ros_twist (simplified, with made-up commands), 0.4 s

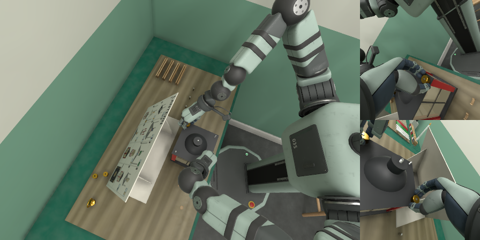R 494 -125 193, 6 3 -100, 87 48 7, 24, tips 14 20 105, 21 56 106, 6 57 106, -8 36 47. L 421 33 193, -4 -5 -100, 65 76 -7, 24, tips 11 -20 104, 20 -57 106, 4 -57 105, -8 -36 47. Base. Camera 572 147 880, -6 -38 -92, -100 -5 8

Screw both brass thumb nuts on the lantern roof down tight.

right_twist: {linear: {x: 0.002, y: 0.003, z: 0.001}, angular: {x: 0.00, y: -0.01, z: 1.97}}
right_gripper: {position: 0.026}
right_thumb: {thumb_x: -0.003, thumb_y: 0.003, thumb_z: 0.000}
right_index: {index_x: -0.002, index_y: 0.002, index_z: 0.000}
right_middle: {middle_x: 0.000, middle_y: -0.003, middle_z: 0.000}
right_ring: {ring_x: 0.000, ring_y: -0.006, ring_z: 0.019}
left_twist: {linear: {x: -0.001, y: 0.000, z: 0.000}, angular: {x: -0.02, y: 0.01, z: 1.98}}
left_gripper: {position: 0.025}
left_thumb: {thumb_x: 0.002, thumb_y: -0.003, thumb_z: 0.000}
left_index: {index_x: -0.002, index_y: 0.000, index_z: -0.003}
left_middle: {middle_x: 0.003, middle_y: 0.003, middle_z: 0.000}
left_ring: {ring_x: 0.000, ring_y: 0.002, ring_z: 0.010}
cmd_vel: {linear: {x: 0.000, y: 0.000}, angular: {z: 0.000}}
